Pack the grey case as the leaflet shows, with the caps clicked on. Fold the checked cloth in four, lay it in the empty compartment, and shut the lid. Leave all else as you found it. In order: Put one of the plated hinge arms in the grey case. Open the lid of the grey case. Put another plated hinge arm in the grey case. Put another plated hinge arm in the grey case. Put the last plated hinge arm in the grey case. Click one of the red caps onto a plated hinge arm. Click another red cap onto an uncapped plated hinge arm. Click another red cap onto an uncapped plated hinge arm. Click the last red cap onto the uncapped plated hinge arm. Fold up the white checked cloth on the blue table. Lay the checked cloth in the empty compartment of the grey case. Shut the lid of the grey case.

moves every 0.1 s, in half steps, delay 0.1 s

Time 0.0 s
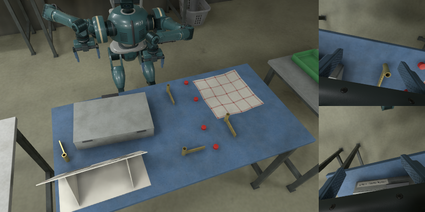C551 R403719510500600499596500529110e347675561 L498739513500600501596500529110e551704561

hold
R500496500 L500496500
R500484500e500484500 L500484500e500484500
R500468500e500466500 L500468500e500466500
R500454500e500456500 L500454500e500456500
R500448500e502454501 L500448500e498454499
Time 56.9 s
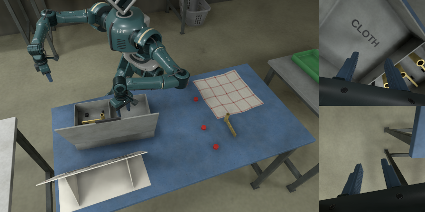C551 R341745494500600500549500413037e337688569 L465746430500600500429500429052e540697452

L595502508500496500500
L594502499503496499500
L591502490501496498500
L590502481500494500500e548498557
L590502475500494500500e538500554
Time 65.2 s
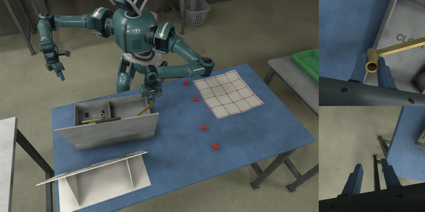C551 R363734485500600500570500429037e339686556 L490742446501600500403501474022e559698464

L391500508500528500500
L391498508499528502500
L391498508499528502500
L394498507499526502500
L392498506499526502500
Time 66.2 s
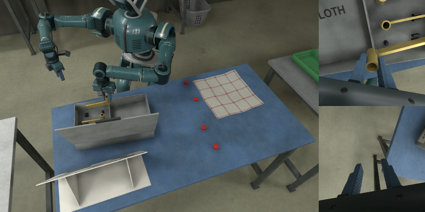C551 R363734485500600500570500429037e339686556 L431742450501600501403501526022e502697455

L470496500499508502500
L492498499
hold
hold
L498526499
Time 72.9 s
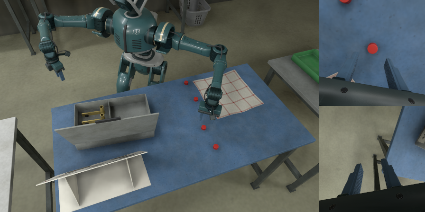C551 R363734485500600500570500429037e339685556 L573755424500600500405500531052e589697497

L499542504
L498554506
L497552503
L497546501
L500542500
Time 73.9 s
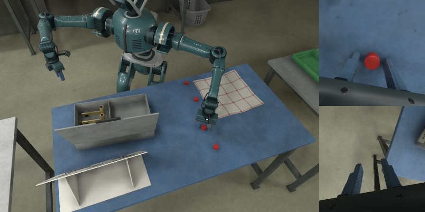C551 R363734485500600500570500429037e339686556 L572774425500600500405500531048e588699495

L500500500500500500460
L500500500500500500460
L500500500500500500467
hold
hold
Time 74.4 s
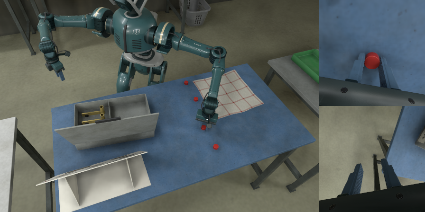C551 R363734485500600500570500429037e339686556 L572774425500600500405500531027e588699495

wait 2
L500478500
L498454499
L496430501
L490416503
L473424505
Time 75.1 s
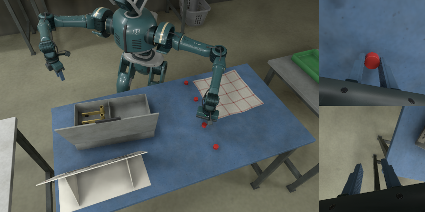C551 R363734485500600500570500429037e339685556 L572762425500600499405500531027e589697497

L455442507
L434462513
L418478515
L407492518
L400498519
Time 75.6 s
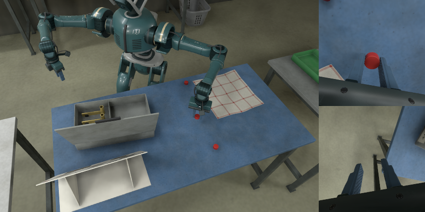C551 R363734485500600500570500429037e339685556 L555750428501600499405501531027e588697494

L397500521
L398500519
L398500519501500503500
L400500519e464504451
L397500521e457506448
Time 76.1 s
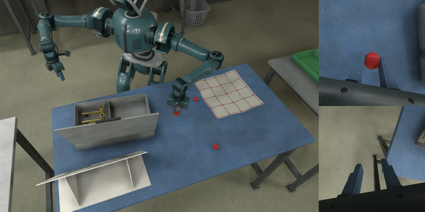C551 R363734485500600500570500429037e339686556 L526750433500600500405500531027e580700482

L397498521
L397500521
L398498519
L398498519
L398500519
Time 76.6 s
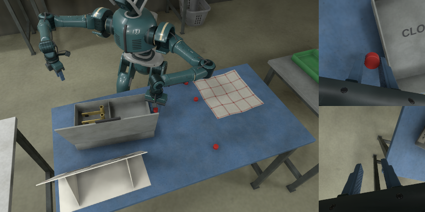C551 R363734485500600500570500429037e339686556 L498749438500600500405500531027e563704467

L400500519
L397500521
L397500521e411500464
L400498519
L398498519
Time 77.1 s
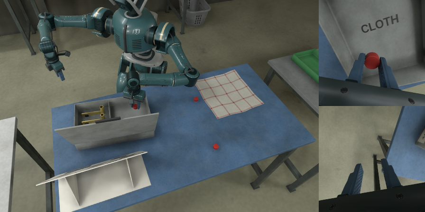C551 R363734485500600500570500429037e339685556 L469749444501600500405501531027e539705456

L398500519
L400500519
L397500521
L398500519
L402498518
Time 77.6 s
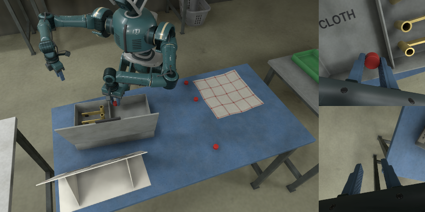C551 R363734485500600500570500429037e339685556 L441749449501600500405501531027e511705454

L422498517
L445500510
L473500505
hold
hold
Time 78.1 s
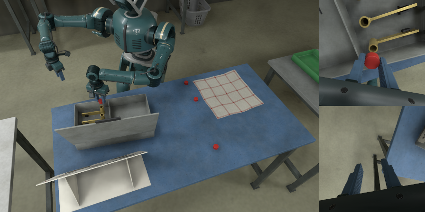C551 R363734485500600500570500429037e339685556 L425749452500600500405500531027e499704457

L501500498
L499502497
L499510496
L498520493
L497524490
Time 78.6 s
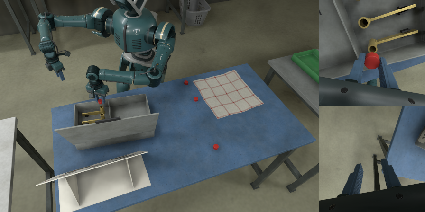C551 R363734485500600500570500429037e339685556 L425751451500600500405500531027e499705457

L497524490
L498520495
L500516500
L500516500
L501516498
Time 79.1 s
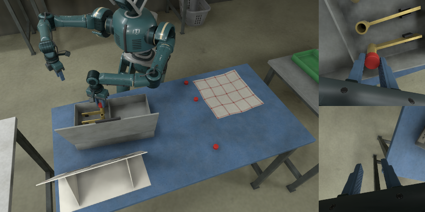C551 R363734485500600500570500429037e339685556 L424756450500600500405500531027e499708457

L500518500
L500518500
L500520500
L500518500
L500520500
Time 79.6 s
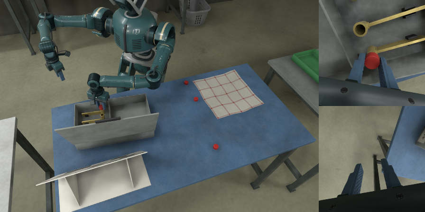C551 R363734485500600500570500429037e339685556 L424761450500600500405500531027e499710457

L501526498
L501528498
hold
hold
hold
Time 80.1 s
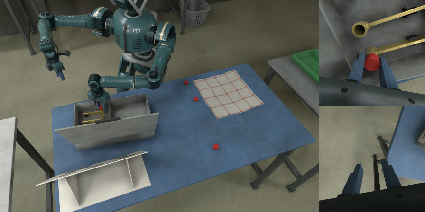C551 R363734485500600500570500429037e339685556 L424762450500600499405500531027e499710457

L502508501
L502498501
L500488500
L500478500
L500482500
